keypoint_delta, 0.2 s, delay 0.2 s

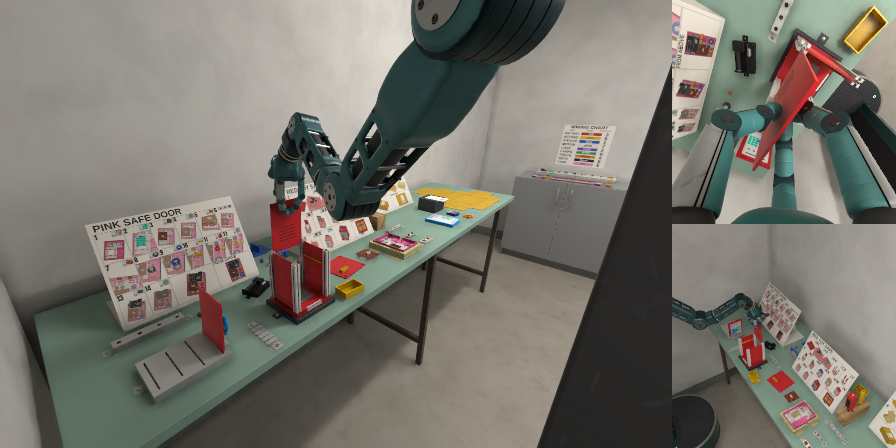R -137 269 831, -5 100 4, 72 6 -69, 0, tips 0 -10 152, 6 4 152, -7 4 151. Base. Camera 559, 0 35 94, 100 -1 0

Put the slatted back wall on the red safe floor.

R500544500503499497497499503t500517490i487492492m510496494 B500500500
